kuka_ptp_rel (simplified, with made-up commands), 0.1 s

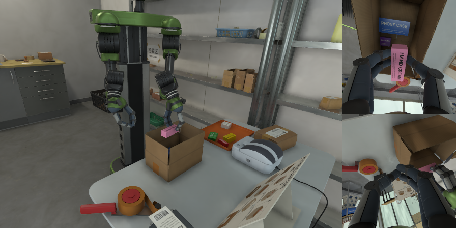R joints 13 4 135 -11 -106 -105, 509 -274 257, 45 38 -81, -20 92 33, 0, tips 0 -4 144, 12 4 147, -12 6 146. L joints -36 36 86 -29 -93 -141, 604 -89 243, -1 1 -100, 97 23 -1, 28, tips 0 23 145, 12 -23 146, -12 -23 146. Torso joints 558. Base. Camera 1298 -577 666, -76 52 -39, 55 84 4

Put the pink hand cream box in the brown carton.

L: PTP_REL {A1 -0.08, A2 0.14, A3 -0.33, A4 -0.03, A5 0.14, A6 0.16}
L: GRIP(13.7)
